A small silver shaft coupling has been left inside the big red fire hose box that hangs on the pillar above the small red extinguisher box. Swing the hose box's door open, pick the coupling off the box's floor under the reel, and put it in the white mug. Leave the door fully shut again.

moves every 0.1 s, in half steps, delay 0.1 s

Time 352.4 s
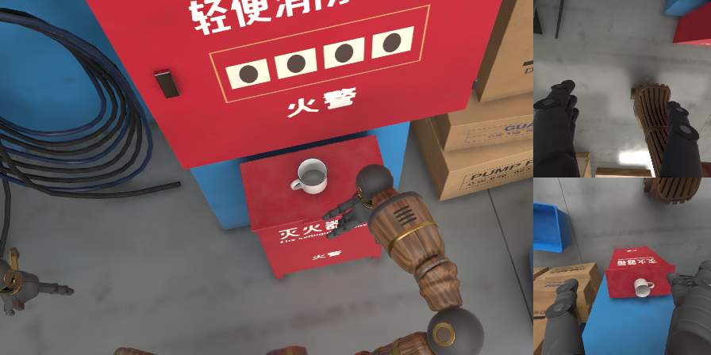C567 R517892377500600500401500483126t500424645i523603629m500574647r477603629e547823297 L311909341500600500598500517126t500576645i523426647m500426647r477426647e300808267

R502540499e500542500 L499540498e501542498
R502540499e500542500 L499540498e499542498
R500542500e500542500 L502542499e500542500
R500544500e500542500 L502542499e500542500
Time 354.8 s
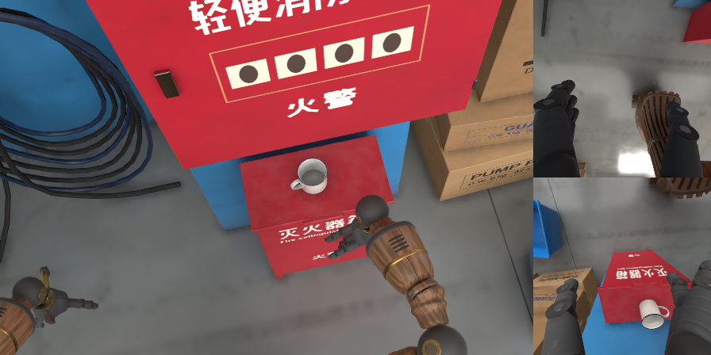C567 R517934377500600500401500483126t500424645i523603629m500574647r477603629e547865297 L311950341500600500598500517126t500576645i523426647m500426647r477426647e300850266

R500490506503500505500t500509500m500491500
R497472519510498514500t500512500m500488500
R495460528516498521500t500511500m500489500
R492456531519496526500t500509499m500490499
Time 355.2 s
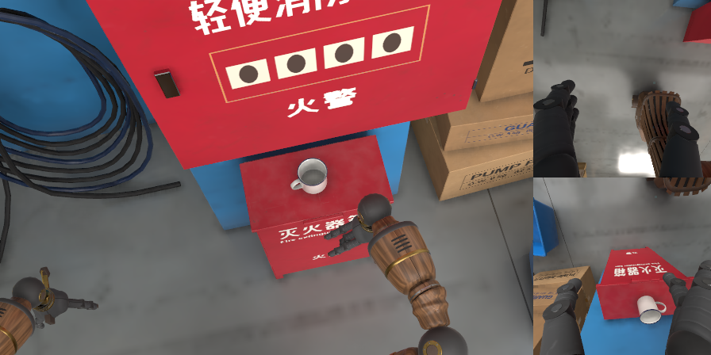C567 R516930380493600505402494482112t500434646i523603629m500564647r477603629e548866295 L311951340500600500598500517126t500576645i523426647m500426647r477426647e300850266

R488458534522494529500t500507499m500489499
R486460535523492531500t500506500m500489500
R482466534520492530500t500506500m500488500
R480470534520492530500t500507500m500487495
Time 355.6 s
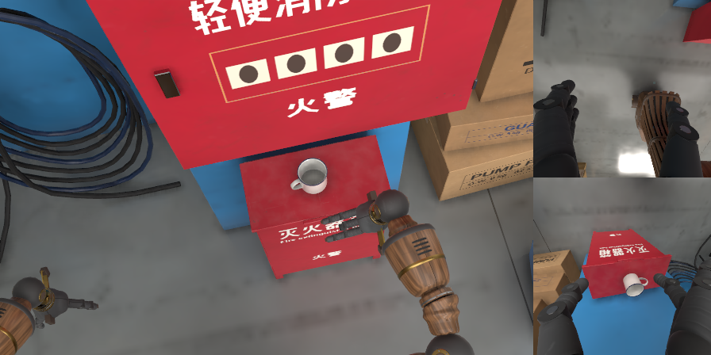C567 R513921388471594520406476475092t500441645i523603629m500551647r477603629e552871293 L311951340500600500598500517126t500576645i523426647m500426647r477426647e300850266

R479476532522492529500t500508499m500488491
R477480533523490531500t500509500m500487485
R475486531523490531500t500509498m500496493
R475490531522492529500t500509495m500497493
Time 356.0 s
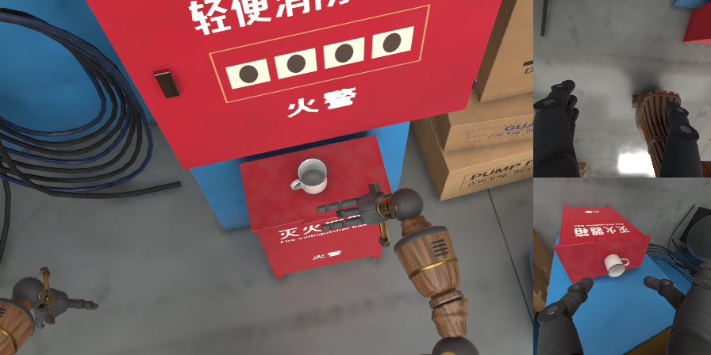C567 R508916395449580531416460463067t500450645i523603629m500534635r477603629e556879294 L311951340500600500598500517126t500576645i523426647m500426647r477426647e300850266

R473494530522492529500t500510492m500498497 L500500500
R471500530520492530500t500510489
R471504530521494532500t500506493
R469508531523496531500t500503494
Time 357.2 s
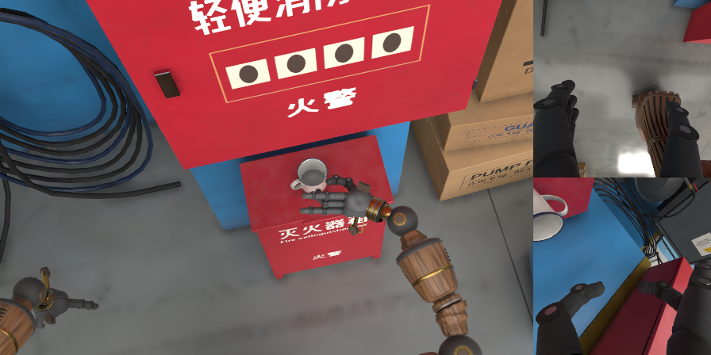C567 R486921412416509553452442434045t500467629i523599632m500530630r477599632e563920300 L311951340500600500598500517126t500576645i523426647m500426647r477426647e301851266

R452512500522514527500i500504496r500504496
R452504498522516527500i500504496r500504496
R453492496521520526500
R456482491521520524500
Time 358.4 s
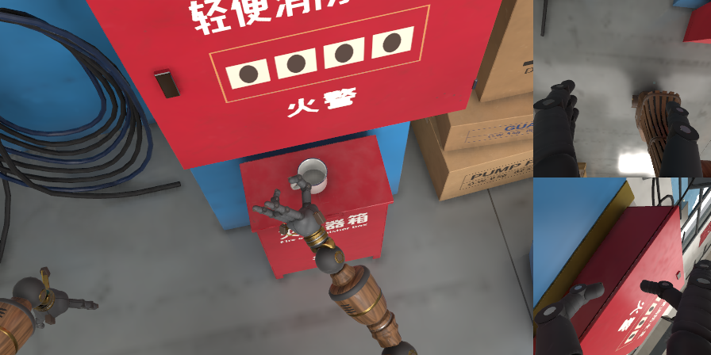C567 R464897406459444572445452432047t500467629i523600632m500531630r477600632e525984312 L311951341500600500598500518126t500576645i523426647m500426647r477426647e301850266

R501394479516530512500
R504392482511530510500 L499498498
R504394491508528506500
R501394496505526505500
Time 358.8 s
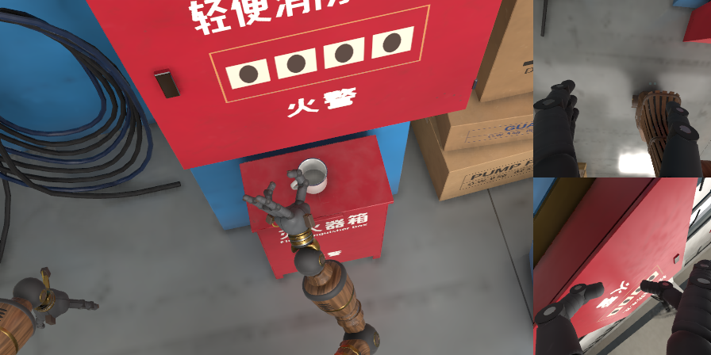C567 R465874402481434573434454441047t500467629i523600631m500531630r477600631e499987329 L311950340500600500598500517126t500576645i523426647m500426647r477426647e301851266

R498392499501524504500
R492390500498520501500
R486392502495516495500
R482394503491514490500
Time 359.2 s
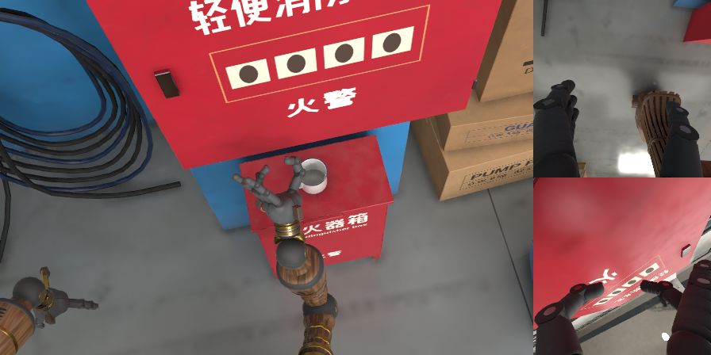C567 R464851403494434575426453452047t500467629i523600631m500531630r477600631e474971349 L311951341500600500598500518126t500576645i523426647m500426647r477426647e301851266

R472396505488510487500
R462398506488506485500
R455400503487504483500
R452402500486504479500
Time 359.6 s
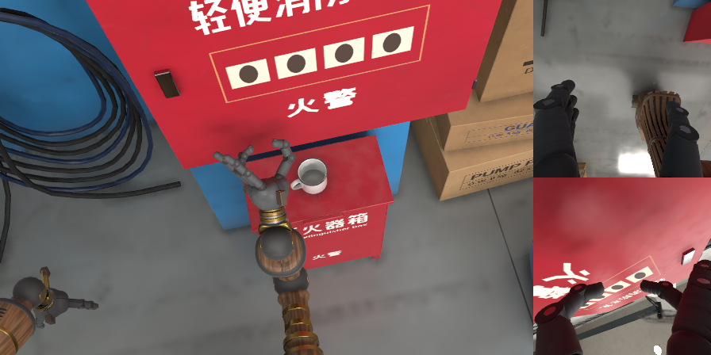C567 R457828404492441580418458461047t500467629i523600631m500531630r477600631e459945361 L311951341500600500598500517126t500576645i523426647m500426647r477426647e301850266

R450404497485504475500
R445406496485504475500
R442408492483502473500
R439412487482502472500
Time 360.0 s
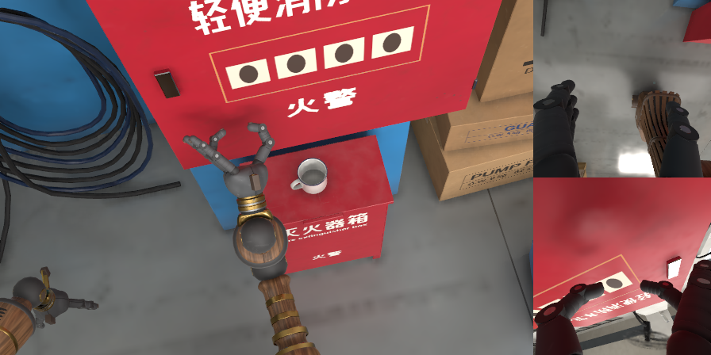C567 R445808404485453587410470468047t500467629i523600631m500531630r477600631e448917362 L311951340500600500598500517126t500576645i523426647m500426647r477426647e301850266

R439414481482504470500
R438418475482506470500
R443426471482508472500
R451436471483508475500
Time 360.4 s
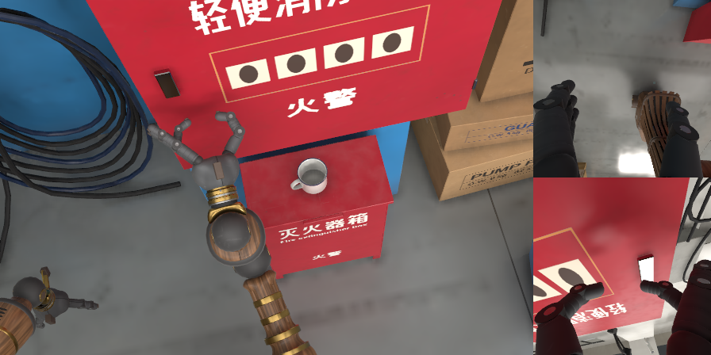C567 R431790400479469593404487475047t500467629i523600631m500531630r477600631e442890355 L311951340500600500598500517126t500576645i523426647m500426647r477426647e301850266

R460448473484508479500
R469460477488510485500
R479474483493506489500
hold
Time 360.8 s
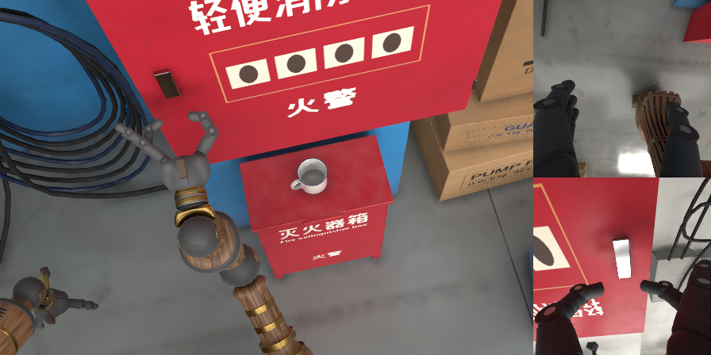C567 R423780394483482597402499482047t500467629i523600631m500531630r477600631e439875347 L311951340500600500598500517126t500576645i523426647m500426647r477426647e301850266

hold
hold
hold
R499498496
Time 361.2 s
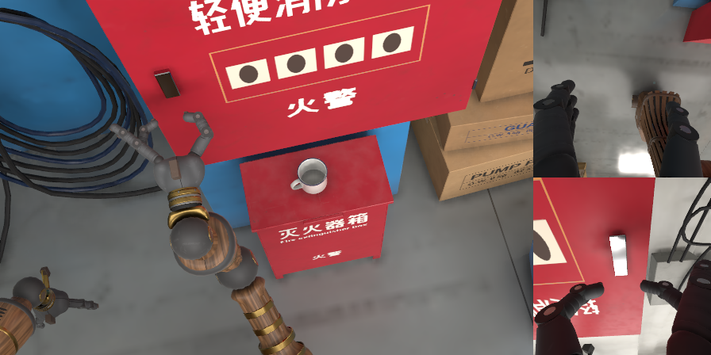C567 R422780394482483597402500482047t500467629i523600631m500531630r477600631e439875347 L311951341500600500598500517126t500576645i523426647m500426647r477426647e301850266

hold
hold
R501498498 L500500500
L500500502
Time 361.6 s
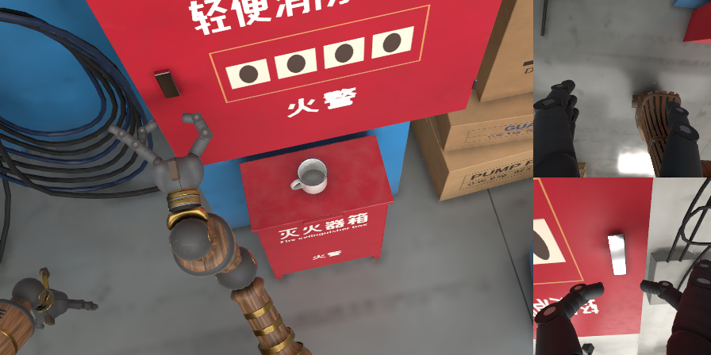C567 R422779394482483597402500482047t500467629i523600631m500531630r477600631e439875346 L311951340500600500598500518126t500576645i523426647m500426647r477426647e301851266

hold
R501498506
R501500527
R498504548500502500500 L500500500
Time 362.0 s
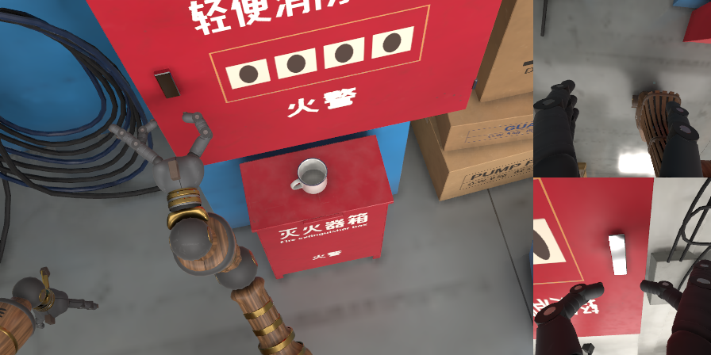C567 R422779395482483597402500482047t500467629i523600631m500531630r477600631e440875347 L311951340500600500598500517126t500576645i523426647m500426647r477426647e301850266

R498504554
R497502550500500500500
R496502540
R494500534
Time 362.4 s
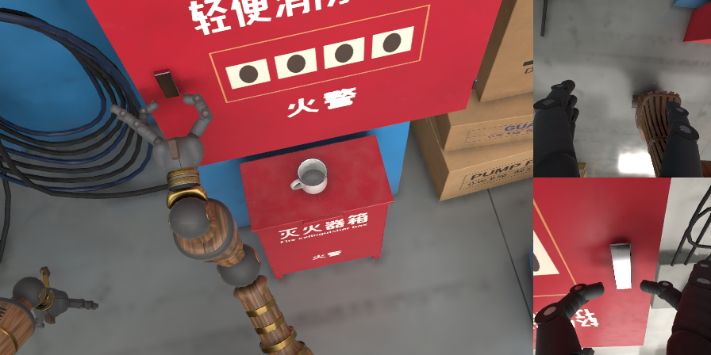C567 R421780406483483597401500483047t500467629i523600631m500531630r477600631e442875348 L311951341500600500598500517126t500576645i523426647m500426647r477426647e301851266

R495500530
R496500526
R497500521
R498498517
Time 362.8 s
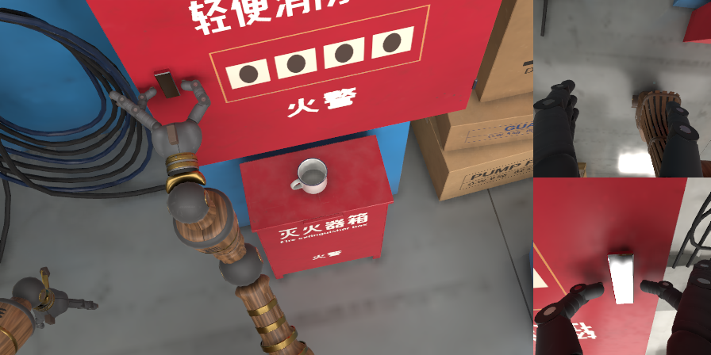C567 R420780413483483597402500483047t500467629i523600631m500531630r477600631e442875348 L311951341500600500598500517126t500576645i523426647m500426647r477426647e300851266

hold
R502500508 L501498502
R498502509 L499500502
Rm500500501
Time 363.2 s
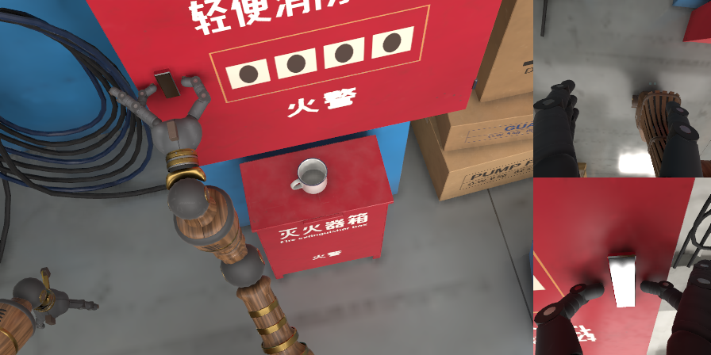C567 R420780413483483597402500483047t500467628i523600631m500531630r477600631e443874348 L311950340500600500598500517126t500576645i523426647m500426647r477426647e301851266

Rt500507500i500503498m500496501r500503498
Rm500496501
Rm500496501
Rt500504501m500496501
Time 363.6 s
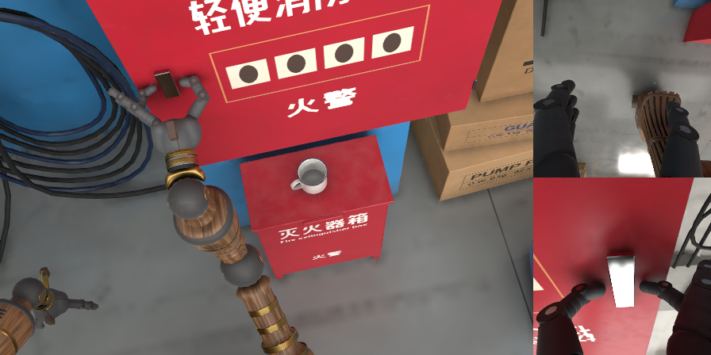C567 R420780413483483597402500482040t500472628i523602630m500529629r477602630e443874348 L311950340500600500598500518126t500576645i523426647m500426647r477426647e300851266

Rt500503501m500496501
R504504509m500496501
Rt500497500m500496501
Rm500496501
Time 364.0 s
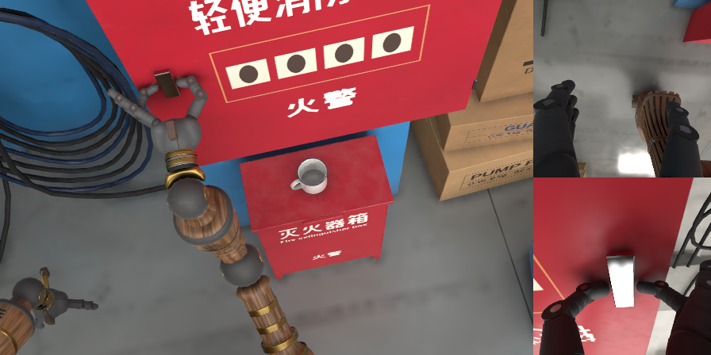C567 R420780413483482597402500483032t500475628i523602629m500525630r477602629e443874348 L311950340500600500598500517126t500576645i523426647m500426647r477426647e300851266

Rm500496501 L501500502
Rt500497501m500496501 L501500502
Rm500496501
Rt500501501m500501501 L501500504
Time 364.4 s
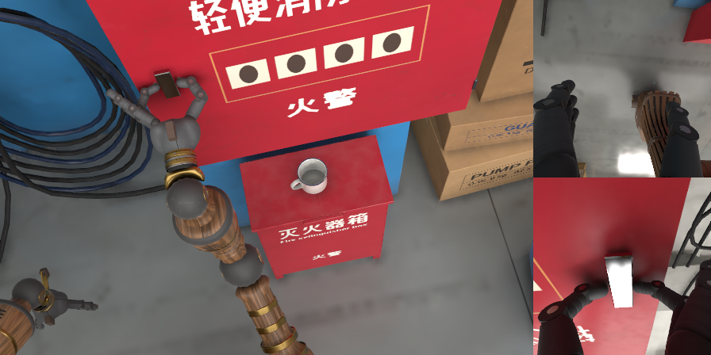C567 R420780413483482597402500482031t500472628i523602629m500521630r477602629e443874348 L311951340500600500598500518126t500576645i523426647m500426647r477426647e301851266

R504502509t500507498i500497502m500491496r500497502
Rt500513496i500494505m500482491r500494505
R503502505t500516493i500494505m500476486r500494505
R508502492500498500500t500513495i500494505m500478488r500494505
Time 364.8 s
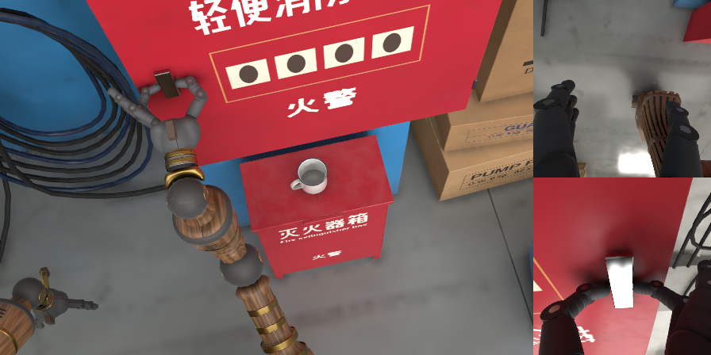C567 R420780414483483597402500483025t500477627i523599632m500520628r477599632e443874348 L311951340500600500598500517126t500576645i523426647m500426647r477426647e301850266

R511500479t500514494i500494505m500476487r500494505
R514500467500496500500i500493505r500493505
R515498455500492500500i500493504m500475485r500493504
R518498442500490500500i500493504m500475484r500493504
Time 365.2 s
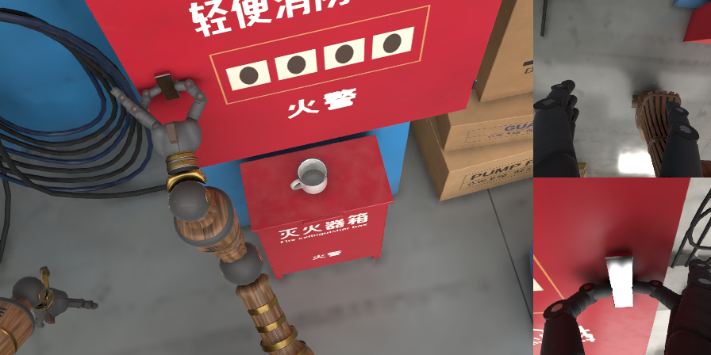C567 R420780410480483596402500480024t500478628i523591638m500520630r477591638e443875349 L311951341500600500598500518126t500576645i523426647m500426647r477426647e300851266

R524498432500490500500i500493504r500493504
R531498420501488502500i500493504r500493504
R532498417501484502500i500493504r500493504
R535498421500484500500
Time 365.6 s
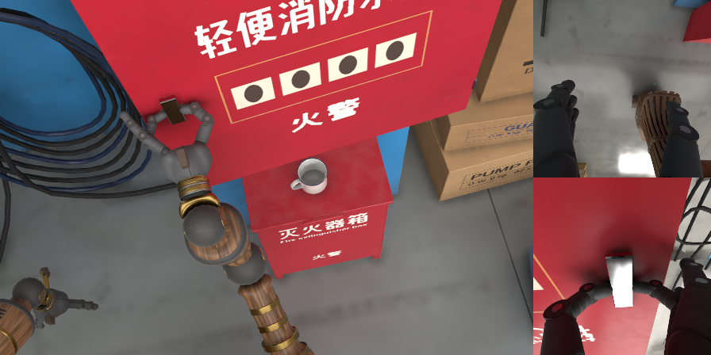C567 R424780394472482594404500471024t500478628i523583643m500520630r477583643e446875350 L311951340500600500598500517126t500576645i523426647m500426647r477426647e300851266

R534498425500486500500i500496502r500496502
R532498434500488500500
R531498444500490500500
R526498456500492500500
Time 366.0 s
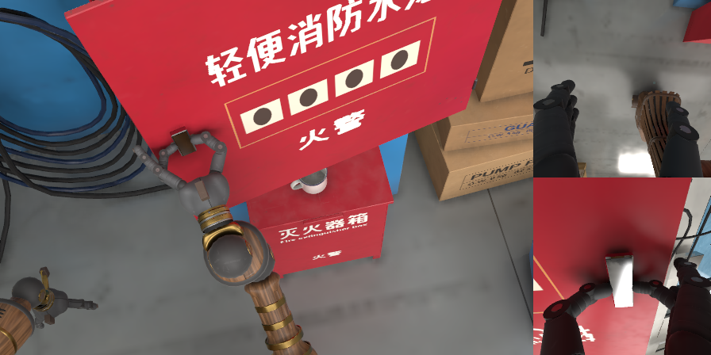C567 R430780379461483591408500461024t500478628i523579645m500520630r477579645e451872350 L311951340500600500598500518126t500576645i523426647m500426647r477426647e300851266

R522498465500494500500 L504498501
R514498482
L501500502
L501500502
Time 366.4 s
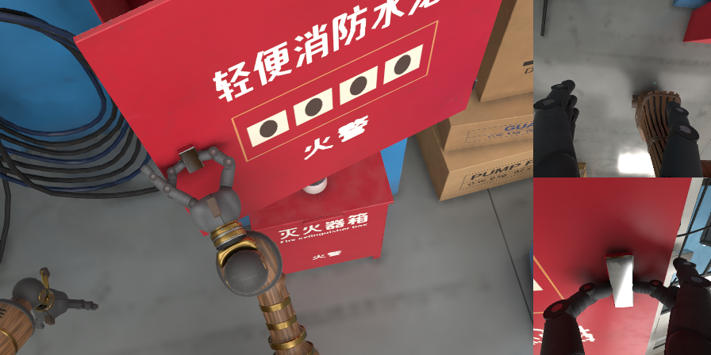C567 R432780373458483589410500457024t500478628i523579645m500520630r477579645e453871350 L311951340500600500598500517126t500576645i523426647m500426647r477426647e301850266

hold
hold
R507498496t500509495m500481489
Rt500503499m500494498 L499498498
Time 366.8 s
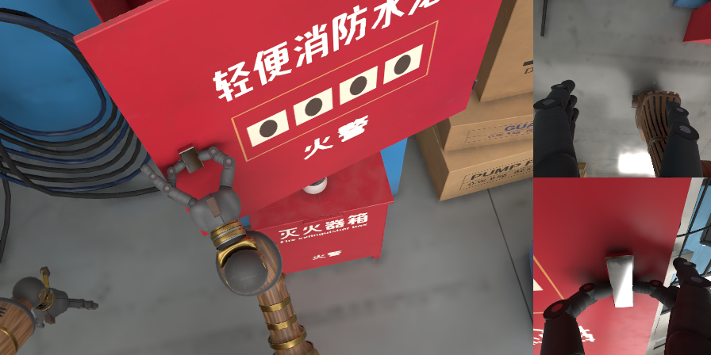C567 R432780374458483589409500458024t500478628i523579645m500520630r477579645e453871350 L311951341500600500598500517126t500576645i523426647m500426647r477426647e301850266

R507498496t500499500m500501500
Rt500497500m500502500
R505500497t500496500m500502500 L502500499
R505500497t500495500i500502499m500503500r500502499
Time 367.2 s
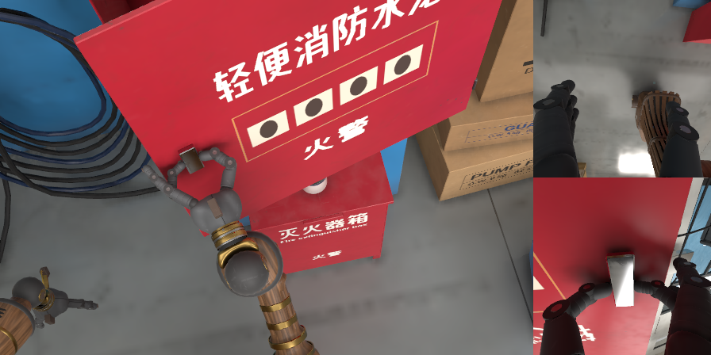C567 R433780373458483589409500458029t500477628i523579645m500523631r477579645e454871350 L311951341500600500598500517126t500576645i523426647m500426647r477426647e301851266

R504500493t500492500i500512493m500507499r500512493
R507498486t500493501i500518489m500508499r500518489
R510498477i500518488m500505500r500518488
R514500467i500513491m500501500r500513491
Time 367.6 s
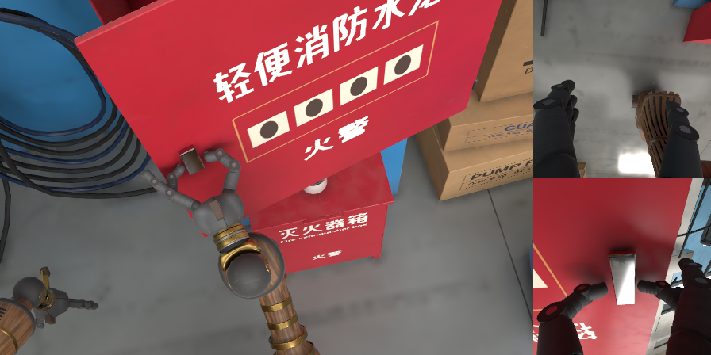C567 R434780371458482589409500458042t500470629i523591638m500530630r477591638e455870350 L311951341500600500598500517126t500576645i523426647m500426647r477426647e301851266

R517500462i500508494r500508494
R516498465
R509498479i500502498r500502498
R502500493
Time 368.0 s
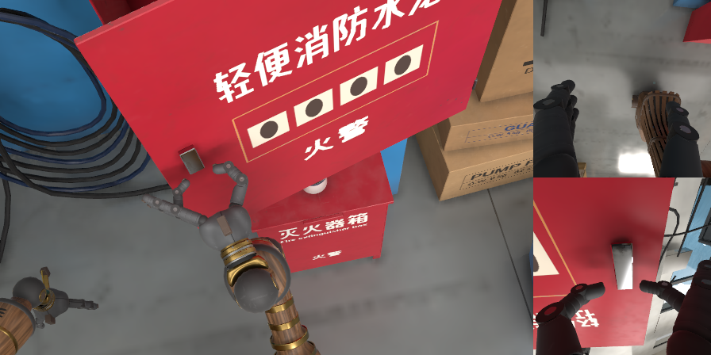C567 R438780364458482589409500458045t500468629i523602630m500530631r477602630e456867348 L311951340500600500598500517126t500576645i523426647m500426647r477426647e301851266

hold
R500500500i500502498r500502498
Ri500503497r500503497
Rt500496506m500505506
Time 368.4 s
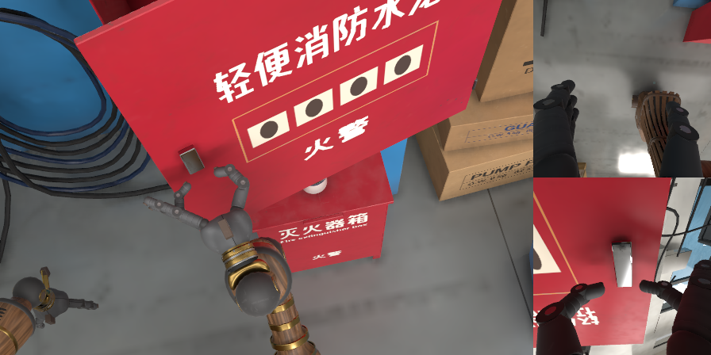C567 R438780364458483589409500458045t500468629i523600631m500530631r477600631e456867348 L311951341500600500598500517126t500576645i523426647m500426647r477426647e301850266

Rt500484514m500518514
Rt500466516m500534516
Rt500466511m500536509
Rt500471503m500525503
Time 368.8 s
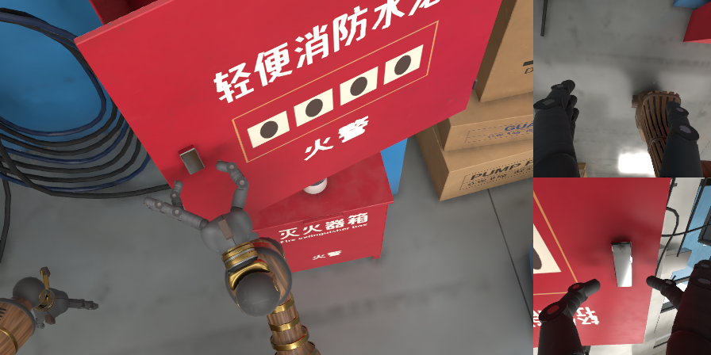C567 R438780364458483589409500458091t500447645i523600631m500556646r477600631e456867348 L311951341500600500598500517126t500576645i523426647m500426647r477426647e301850266

hold
Rm500504500
hold
R504500499501500502500t500504500i500502498m500496500r500502498
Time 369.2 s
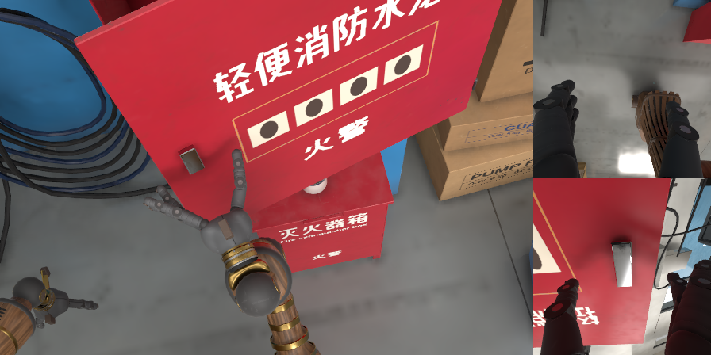C567 R438780364458483589409500458126t500425645i523600631m500574647r477600631e456867348 L311951341500600500598500517126t500576645i523426647m500426647r477426647e301850266

R515504502507494504500t500512500m500488500
R530510505515488509500
R545520507522486515500t500510499i500503497m500490499r500503497
R551528507525484518500t500507499m500490499
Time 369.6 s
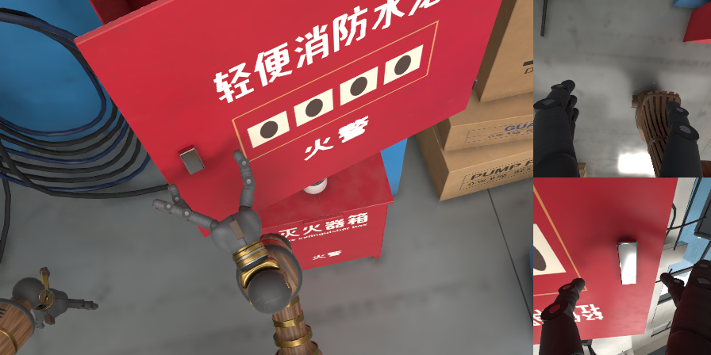C567 R443782364454471584413499452107t500437645i523599632m500562647r477599632e463875355 L311951340500600500598500517126t500576645i523426647m500426647r477426647e301851266

R553532505527484518500t500506500m500489500
R555536504528484520500t500506500m500488500
R553542505526482520500t500506500m500488500
R550544508524482521500t500507500m500488500
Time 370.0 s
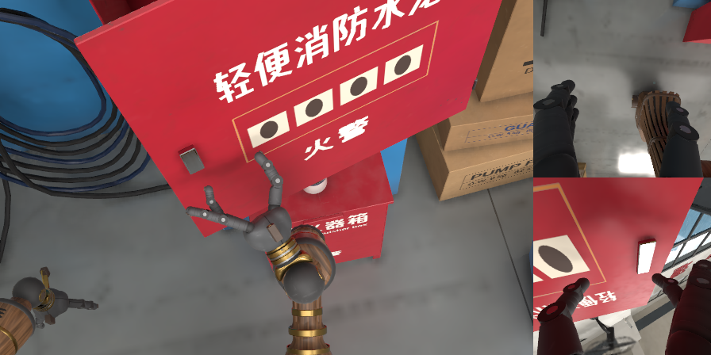C567 R455789365450448570420497441087t500443645i523599632m500548647r477599632e484896364 L311951340500600500598500517126t500576645i523426647m500426647r477426647e300851266

R543542507522482519500t500508500m500488500
R536540505519482518500t500509500m500495500
R533540506517482516500t500509500m500495500
R531540508515482517500t500509500
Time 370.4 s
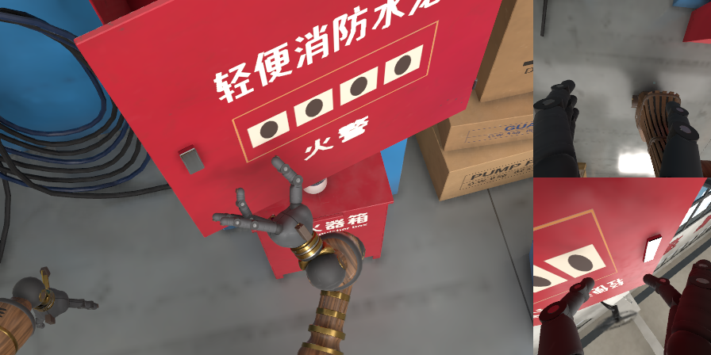C567 R463798366451432555429495430069t500452645i523599632m500539647r477599632e506918362 L311951341500600500598500517126t500576645i523426647m500426647r477426647e301851266

R529538509514480515500t500509500
R529536509514480515500t500499500
R529536509512480513500t500505499i500502498m500488498r500502498
R527538509511480512500t500503500i500503497m500499500r500504497
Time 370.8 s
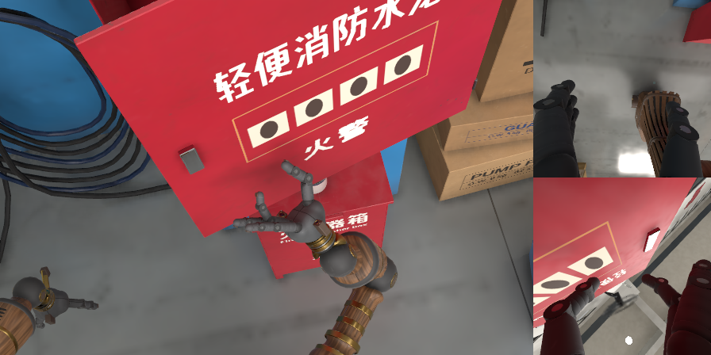C567 R470807368452423541440495420060t500457645i523599632m500534646r477599632e525933351 L311951341500600500598500517126t500576645i523426647m500426647r477426647e301851266

R528540511511480512500
R528540511511480512500t500504500i500503498
R520530507508484506500
R511516503505490503500i500504496
